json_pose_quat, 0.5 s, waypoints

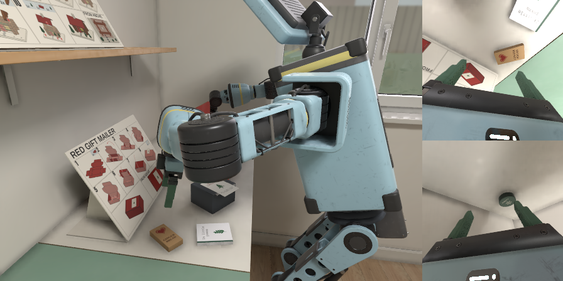R 710 -358 83, 48 -15 -87, 29 96 -1, 90. L 385 388 123, 15 14 -98, -67 74 1, 110. Base. Camera -61 934 535, 45 -83 -34, -87 -49 2
{"right": {"position": [0.710, -0.358, 0.083], "rotation": [0.255, 0.140, 0.956, -0.042], "gripper": 0.090}, "left": {"position": [0.385, 0.388, 0.123], "rotation": [0.097, -0.357, 0.928, 0.041], "gripper": 0.110}, "base": [0.000, 0.000, 0.000]}

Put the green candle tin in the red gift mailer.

{"right": {"position": [0.710, -0.358, 0.084]}, "base": [0.010, -0.022, 0.105]}
